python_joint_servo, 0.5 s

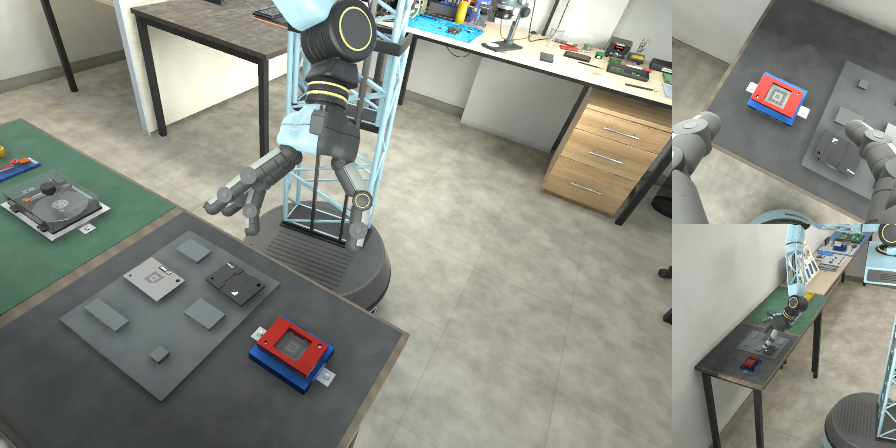R joints 16 87 36 115 17 -57 38, 657 209 185, 61 14 -78, 23 -97 1, 125, tips 0 -75 176, 30 125 157, 0 73 178, -30 122 159. Torso joints 929. Camera 1052 370 572, -73 -21 -65, -36 93 11
arm.servo_j([0.283, 1.515, 0.636, 2.009, 0.291, -0.999, 0.664])
arm.gripper.move(0.125)
arm.move_thumb(0.000, -0.075, 0.176)
arm.move_index(0.030, 0.125, 0.157)
arm.move_middle(0.000, 0.073, 0.178)
arm.move_ring(-0.030, 0.122, 0.159)
torso.move(0.929)

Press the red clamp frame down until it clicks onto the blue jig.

arm.servo_j([0.299, 1.521, 0.630, 2.026, 0.234, -1.011, 0.673])
arm.move_index(0.030, 0.125, 0.156)
arm.move_ring(-0.030, 0.125, 0.156)
